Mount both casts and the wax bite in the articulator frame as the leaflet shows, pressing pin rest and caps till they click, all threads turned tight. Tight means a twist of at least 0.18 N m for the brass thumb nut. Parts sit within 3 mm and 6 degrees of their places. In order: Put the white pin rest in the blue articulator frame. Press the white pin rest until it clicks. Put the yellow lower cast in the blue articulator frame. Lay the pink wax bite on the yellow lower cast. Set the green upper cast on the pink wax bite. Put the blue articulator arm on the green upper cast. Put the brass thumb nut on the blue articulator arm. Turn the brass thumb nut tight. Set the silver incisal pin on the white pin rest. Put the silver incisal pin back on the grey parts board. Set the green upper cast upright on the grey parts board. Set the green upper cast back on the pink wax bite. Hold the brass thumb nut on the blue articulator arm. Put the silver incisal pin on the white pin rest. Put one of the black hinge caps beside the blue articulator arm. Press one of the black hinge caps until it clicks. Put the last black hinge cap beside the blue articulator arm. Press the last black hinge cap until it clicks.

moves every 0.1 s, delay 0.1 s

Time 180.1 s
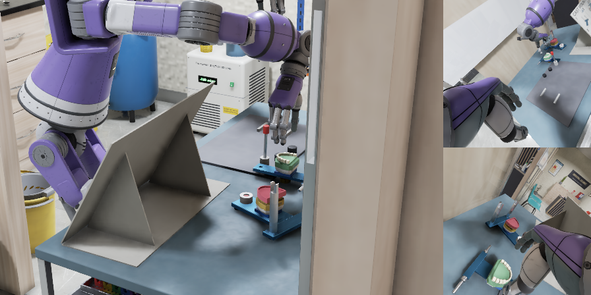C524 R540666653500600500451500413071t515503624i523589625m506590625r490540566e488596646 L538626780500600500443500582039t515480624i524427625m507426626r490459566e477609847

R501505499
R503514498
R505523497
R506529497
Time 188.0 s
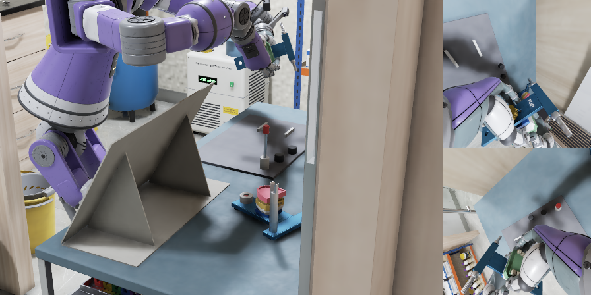C524 R531632707526526593530590467052t515514624i524580625m507581625r490543556e459598617 L532634715477472407469411534055t515488624i524418625m507419626r490459566e489634829

L500501500499499499500t500495500i500505500m500506500
Lt500496500i500505500m500506500
Lt500496500i500505500m500506500
Li499500500m500501499
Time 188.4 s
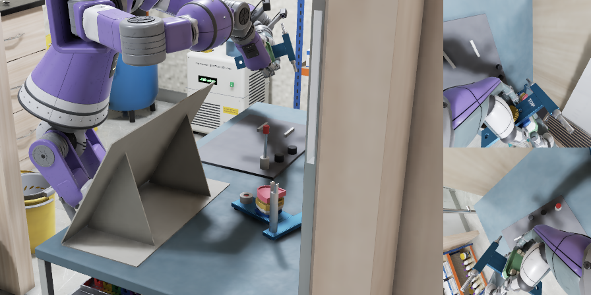C524 R531632707526526593530590467052t516514625i524581625m507581625r490543556e459598617 L532635715478472407467412535043t515482624i524424625m507425626r490459566e488634829

Lt500496500i500502500m500504499
Lt501484497i499508499m499509497r500500498
Lt502473493i499515497m499515495r500500497
R500500500t502523496i498488499m500489498 Lt503470491i498516496m499517494
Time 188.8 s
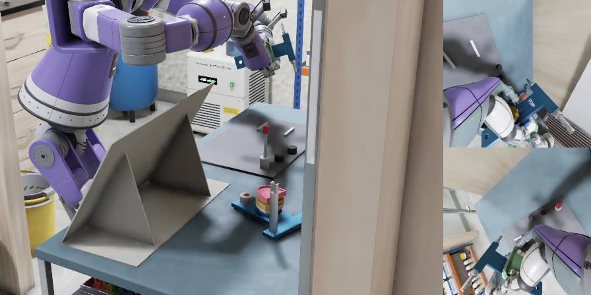C524 R531632707526526593530590467052t516514625i524581625m507581625r490543556e459598617 L532635715478472407467412535040t515480624i524425626m506425625r490459564e488634829

Rt501508500i499496500m500496500 Lt503470491i498517496m500519494r500500497
Rt500499500i500501500m500501500 Lr500500497
Rt500499500i500501500m500501500
Rt500499500i500502500m500502500 Lr500499497
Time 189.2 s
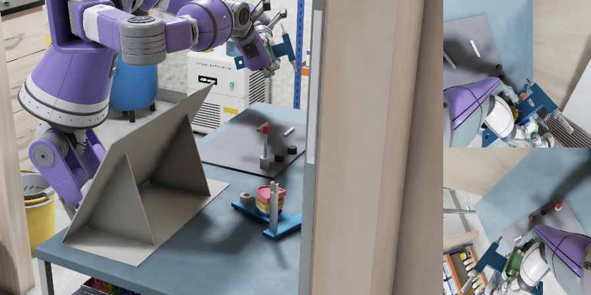C524 R531632707526526593530590467056t515511625i524582626m507582625r490543556e459598617 L532635715478472407467412534039t515479624i523426625m506426626r490459561e488634829

Rt500498500i500502500m500502500
Rt500494500i500505500m500505500r500499501
Rt500491500i500509500m500509500r500499505 Lr500499497
Rt500493500i500506500m500506500r500497507
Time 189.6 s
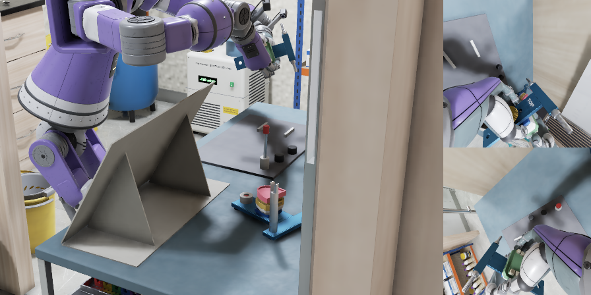C524 R531632707526525593530590467066t515506625i524588626m507587625r490542557e459598617 L532635715478472407467412535039t515479624i523426625m507426626r490458558e488634829

Rt500497500i500502500r500498507
R499500499r500499505
R497498491m500499500r500500503
R495495481
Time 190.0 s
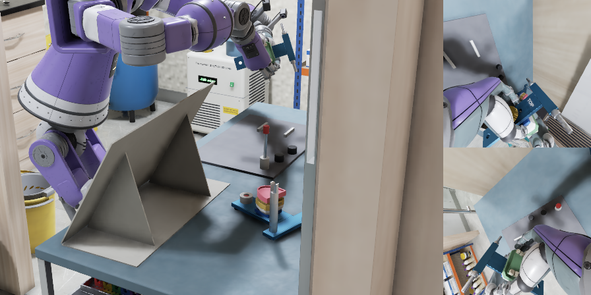C524 R530631706526526593530590467072t515503625i524590626m507590625r490540565e457598616 L532635716478472407467412535039t515479624i523426625m507426626r490457556e488634829

R492491470r500500501
R490489464497499500500e472494487 L499500499500501498500
R488486463490497501500 L499504498502506491500
R486482466481496502500 L499508498505512483500
